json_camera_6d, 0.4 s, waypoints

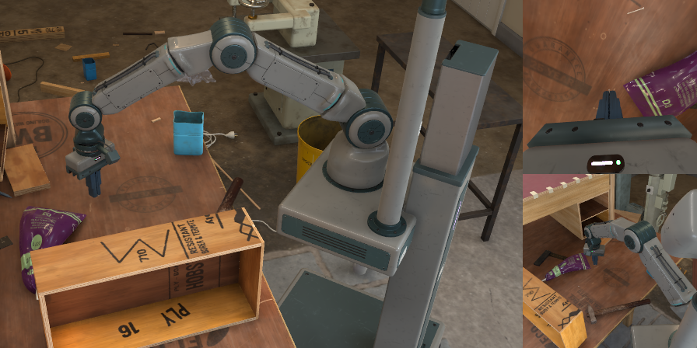R -398 40 1715, -5 80 60, -62 44 -65, 0. Camera 1137, 6 -80 -59
{"arm": {"position": [-0.398, 0.040, 1.715], "rotation": [0.783, 0.405, -0.472, -0.619, 0.441, -0.650], "gripper": 0.000}}

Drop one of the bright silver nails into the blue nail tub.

{"arm": {"position": [-0.313, -0.071, 1.775], "rotation": [0.627, 0.494, -0.602, -0.777, 0.338, -0.531], "gripper": 0.000}}
